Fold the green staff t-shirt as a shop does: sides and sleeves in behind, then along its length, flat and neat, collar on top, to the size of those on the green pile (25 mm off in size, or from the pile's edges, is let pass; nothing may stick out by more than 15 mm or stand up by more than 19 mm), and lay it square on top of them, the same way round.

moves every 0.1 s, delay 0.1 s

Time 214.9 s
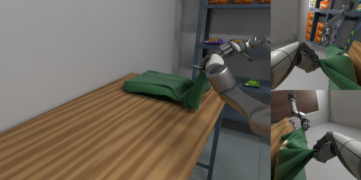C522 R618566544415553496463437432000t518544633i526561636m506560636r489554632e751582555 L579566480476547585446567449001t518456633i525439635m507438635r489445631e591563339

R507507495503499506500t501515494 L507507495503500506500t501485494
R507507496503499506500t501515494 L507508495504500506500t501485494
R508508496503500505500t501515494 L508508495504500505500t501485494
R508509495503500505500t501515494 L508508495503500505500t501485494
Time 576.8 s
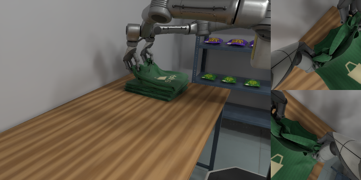C522 R526586594546585473427553543005t517543634i526563635m506565635r489559632e612528603 L501586552541585467566447447002t518455633i525438635m506437635r489442632e528499476

Rt502523490 Lt502479491
Rt502523490 Lt502479491
Rt502523490 Lt502479491
Rt502523490 Lt502479491
Rt502523490 Lt502479491
Rt502523490 Lt502479491
Rt502523490 Lt502479491
R500500500t502523490 L500500500t502479491
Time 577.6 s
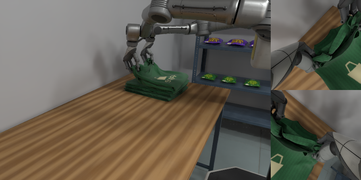C522 R526586594545585473427553544005t517543634i526563635m506565635r489559632e612528603 L501586552541585467566447447002t518455633i525438635m506437635r489442632e528499476

R500501500499500499500t502523490 L499501500500500499500t502479491
R499503500t502523490 L499503501499500499500t502479491e506508512
R499505500499500499500t502523490 L498505501499500499500t502479491
R499507501499500498500t502523490 L497506502499500499500t502479491
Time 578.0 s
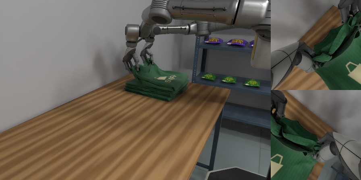C522 R526587594546584472428554543005t517543634i526563635m506565635r489559632e611529602 L500587553542584466566446447002t518455633i525438635m506437635r489442632e529500477

R499508501t502523490 L496508502499500499500t502479491
R498507501500500499500t502523490 L496508502499500499500t502479491
R498508501500500499500t502523490 L496508502499500499500t502479491
R498508500499500499500t502523490 L496508502499500499500t502479491
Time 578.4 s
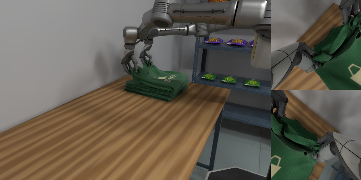C522 R525590595548583471429556543005t517543634i526563635m506565635r489559632e609530600 L499591554544583465564444448002t518455633i525438635m506437635r489442632e531505482

R499508500499500499500t502523490 L497508502499500499500t502479491
R499508501t502523490 L497508501t502479491
R499508501500500499500t502523490 L498508501t502479491
R499508501t502523490 L498508500499500500500t502479491
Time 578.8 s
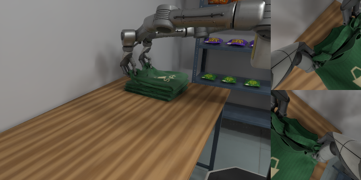C522 R524594596549582470430558542005t517543634i526563635m506565635r489559632e606531597 L497594555545581464563442449002t518455633i525438635m506437635r489442632e534511487

R500506500t502523490 L499507500t502479491
R500505499t502523490 L501505500t502479491
R501503499t502523490 L502503498t502479491
R501501499t502523490 Lt502479491
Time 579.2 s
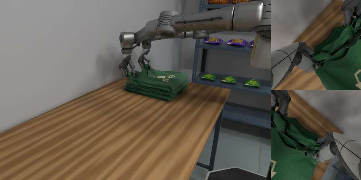C522 R523597596550581470430558542005t517543634i526563635m506565635r489559632e605532595 L495598557546581463563441449002t518456633i525437636m506437635r489442632e539517492

Rt502523490 L502499497t502479491
Rt502523490 Lt502479491
Rt502523490 Lt502479491
Rt502523490 Lt502479491
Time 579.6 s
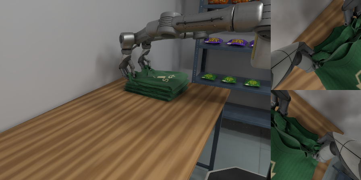C522 R523598596550581470430558542005t517543634i526563635m506565635r489559632e604532594 L495598557546581463563441449002t518456633i525437636m506437635r489442632e540517493

Rt502523490 Lt502479491
Rt502523490 Lt502479491
R502499498t502523490 Lt502479491
Rt502523490 Lt502479491
Rt502523490 Lt502479491
Rt502523490 Lt502479491
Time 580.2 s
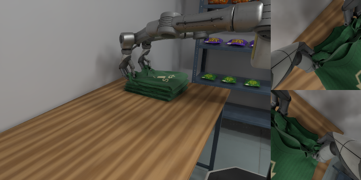C522 R523598596550581470430558542005t517543634i526563635m506565635r489559632e605532594 L495598557546581463563441449002t518456633i525437636m506437635r489442632e540517493

Rt502523490 Lt502479491
Rt502523490 Lt502479491
Rt502523490 Lt502479491
R501499499501500501500t502523490 L502499497502500502500t502479491
R500499499502500503500t502518492i497488496m500493497 L501499498503500503500t502481492i497514495
R500499499503500505500t501515494i497490497m500494498 L500498498504500505500t501489496i498510497m501505499r500499500
R500500499504500507500t501514495i498491497e508501509 L501498499505500506500t499502500i500502499m501501500r500495500
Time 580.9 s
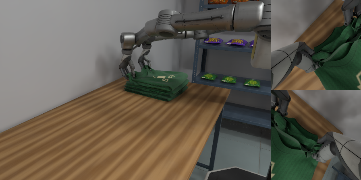C522 R522598596548583472429555543005t517543634i525563635m507564635r489559632e606533595 L495598557543583465565444448002t518456633i524437636m506437635r489442632e537515490

R500499501504500508500t500507497i499495498m500497499r500502500 L500498499506500507500t499507501i500499499m500499500r500494500e489487484
R499499501504500508500t499498500i500500499m500500499r500506500 L500499500507500507500t499507501r500495499
R499499501504500508500t499493500i500503500m500502500r500508500 L499499500507500507500t499508501i500496500m500496500r500495500
R499500500504500508500i500502500m500501500r500505500 L499499500506500507500m500497500r500497500
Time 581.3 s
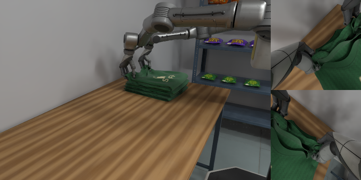C522 R521598597538590477423545546009t517539634i525564635m507565635r489562632e611533601 L494599557534590472570456444011t516463634i524436635m506436635r489435631e531509483

R499500500504500507500t499492500i500505500m500504500r500506500 L500500500505500506500t499505500i500496500m500496500r500496500
R499499500504500507500t499495500i500502500m500503500r500503500 L500500500505500506500t500501500i500498500m500498500r500498500
R499499501504500507500t499493500i500505500m500505500r500505500 L499499500505500506500t500503500i500496500m500496500r500495500
R500500500504500506500t500498500i500502500m500503500 L499499500505500505500t500501500i500498500m500498500r500498500e499496497
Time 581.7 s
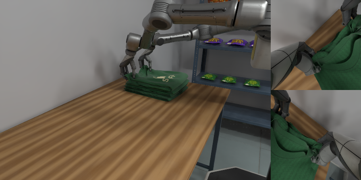C522 R520599598529594483419533548022t515531634i525569635m507569635r489569632e615535604 L492599558526594479573466441020t515468635i525431635m506432635r489431631e529505478

R499500499503500506500t499497500i500505500m500505500r500505500 L500499500505500505500t499504500i500495500m500495500r500495500
R499500500503500506500t500499500i500503500m500503500 L500499500505500505500t500501500i500499500m500498500r500499500
R499500500503500505500t499496500i500505500m500505500r500505500 L500500500504500505500t499504500i500496500m500496500r500496500
R499500500503500505500t500498500i500502500m500502500r500502500 L499500500504500504500t500502500i500499500m500499500r500499500
